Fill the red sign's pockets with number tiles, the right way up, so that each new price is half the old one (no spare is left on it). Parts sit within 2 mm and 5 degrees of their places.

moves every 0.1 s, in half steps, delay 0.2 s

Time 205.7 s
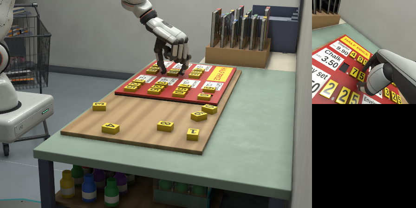C519 R517605646503600499595497470029t521532677i521601678m509563600r486558587l469557580e392500617

R498472496m499501502r500500503l501500502
R501468482500502500500r500500503l501500502
R507468464500504500500l501499501
R517474435500506500500m500500501r500499502l500499501
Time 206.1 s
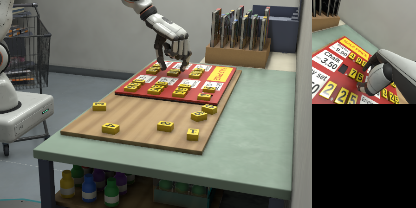C519 R517601646503600499595496470029t521532677i522601678m509562604r486558590l469557582e391500617

R523482409500510500500
R526490394500512500500
R528492388498512500500r500500501l501500501
R530496386498512500500
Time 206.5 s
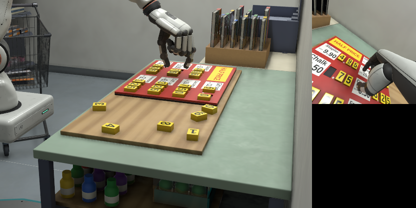C519 R520596633503600499594497466029t521532677i522601678m509562605r486557593l469556584e390499614

R528498386498512500500l501500500
R529500384498514498500
R528502386498514498500
R530504386498514498500
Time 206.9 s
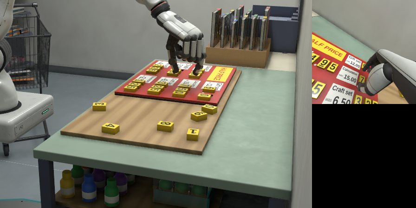C519 R527595609502600499590498457029t521532677i522601678m509562605r486557594l470556585e394501610

R530506386498516498500
R528508386498516498500
R528510388498514500500
R525510400498514498500
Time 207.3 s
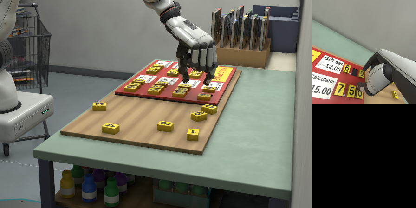C519 R534596584502600499585497448029t521532677i522601678m509562605r486557594l470556585e402503605

R520510419498512498500
R512510445496508498500
R508510467
R503506486
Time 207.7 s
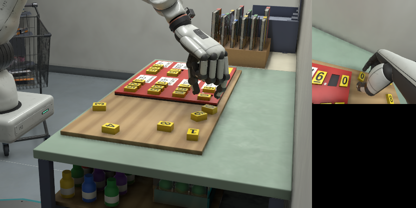C519 R539599564502600499580498441029t521532677i522602678m509562605r486557594l470556585e410508599

R500500498498502500500
R498498502
hold
R498500500
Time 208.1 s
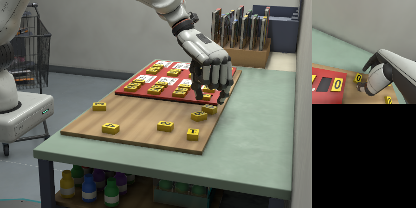C519 R540601558502600498579497438029t521531677i522602678m509562605r486557594l470556585e412509598

R500506500500498498500
R500514502
R498520502
R498522502t501503500i500497500
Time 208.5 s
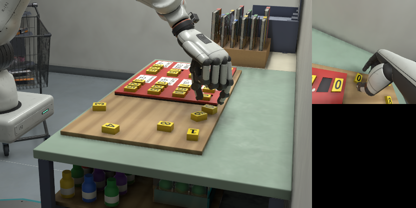C519 R541601558503600498579496439029t521531677i522602678m509562605r486557594l470556585e412509598

R498518500i500498500r500500499
R498514498t500506499i500495499m500500496r500500496l500500497
R498506498t500504500i500496500m500500501r500499500l500499500
R498504500t500504500i500496500m500500501r500500501l500500501
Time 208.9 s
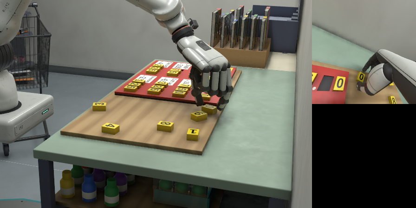C519 R541606558503600498579496439026t521534677i522600678m509562605r486557594l470556585e413510598

Rt500503500i499497500
Rt500504500i500496500
Rt500504500i500496500
Rt500501500i500498500
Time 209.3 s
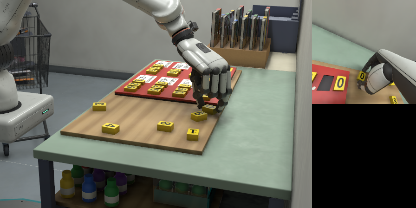C519 R541607558503600498579496439020t522538677i522596678m509561605r486557594l470555585e414510597

Rt500505499i500495499m500500496r500500496l501500497
R498492500l501501496
R498482500t500507498i500493498m500500495r500500496
R498468500m500500495r500500496l501501496
R498462502500498500500r500500496
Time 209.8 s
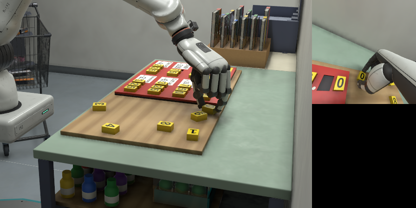C519 R541607558503600498579496439018t521539677i522595678m509562602r486557591l470556582e414510597

R497464512500494500500m500500496r500501496l500501497
R498472528500490500500m500500496r500501496l500501497
R498484550500484500500
R499490570500476500500m500501496r499501497l500501497
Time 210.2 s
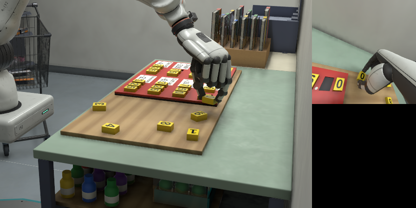C519 R541600559503600498580496440018t521539676i521594678m509562597r486557586l470557578e411509598

R500494584500470500500
R500498588502470500500
R500504578502474500500r500502499
R499504564502478500500
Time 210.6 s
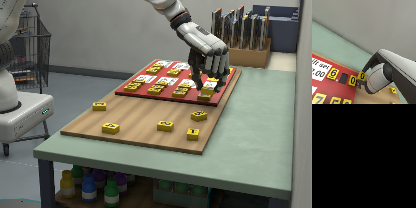C519 R541598573503600498589496454018t521540676i521595678m509563592r486558583l469558575e408507601

R499506544502484500500
R498508526502490500500
R497506510
hold
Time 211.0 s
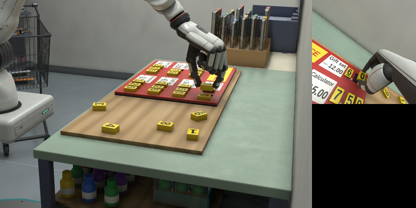C519 R541599588503600498595497470018t521540676i521595678m509563592r486560582l469559574e407506604

hold
R498504500
R498510500500498500500
R498514500
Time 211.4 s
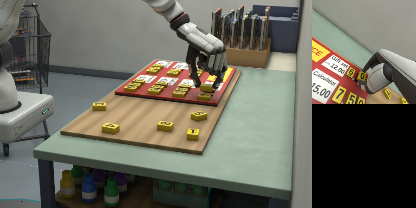C519 R541600589503600499596497472018t521540676i521595678m509563592r486560582l469559574e407506604

R498514500
R498512500
R498508500t500505499i501495499
R498504498t500502500i500498500
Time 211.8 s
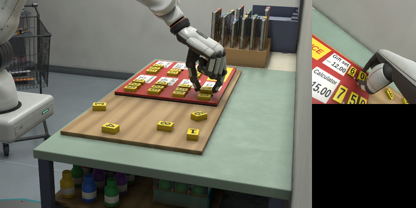C519 R541603589503600499596497472018t521540676i521595678m509563592r486560582l469559574e408506604

Rt500499500i500501500
R498500500t500499500i500501500
R498498500t500498500i500502500
Rt500498500i500502500
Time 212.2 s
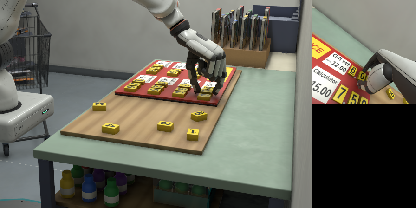C519 R541605589503600499596497472020t521538677i521596678m509563592r486560582l469559574e409507604

Rt500496500i500504500
Rt500496500i500503500m500500503r500499503l500499502
Rm500499508r500500505l500500504
Rt500497500i500501500m500499510r500500506l501498507
